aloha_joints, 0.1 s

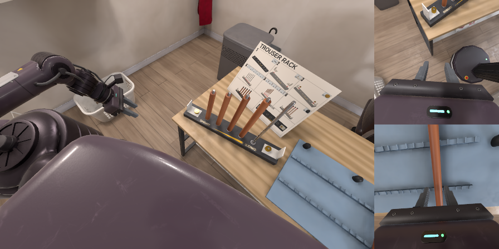R joints 66 88 -91 76 -62 5 91, 365 -613 90, 7 -1 -100, -20 -98 -1, 37. L joints 101 125 -108 124 -65 12 45, 301 413 191, 35 -35 -87, -71 -71 0, 41. Torso joints 719. Base. Head 31 60. Camera 110 33 693, 43 26 -87, 51 -86 0
[1.756, 2.189, -1.880, 2.167, -1.138, 0.203, 0.780, 0.37, 1.160, 1.540, -1.587, 1.329, -1.084, 0.094, 1.588, 0.34, 0.719, 0.000, 0.000, 0.000, 0.540, 1.048]

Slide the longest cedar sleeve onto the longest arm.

[1.755, 2.191, -1.879, 2.168, -1.138, 0.203, 0.779, 0.37, 1.146, 1.486, -1.595, 1.248, -1.123, 0.109, 1.562, 0.34, 0.719, 0.000, 0.000, 0.000, 0.539, 1.048]
